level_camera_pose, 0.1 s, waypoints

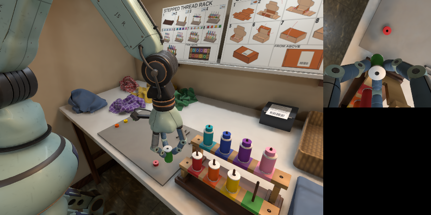R -7 339 374, 1 100 0, 69 0 72, 23, tips 0 -20 146, 17 10 147, -16 9 146. Base. Camera 1228, -4 46 89, 100 8 0
R498585344501600500569500572023t500500500i500500500m500500500 B500500500

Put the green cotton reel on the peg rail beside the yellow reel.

R501579340501600500569499573008t500506497i492495496m506496497
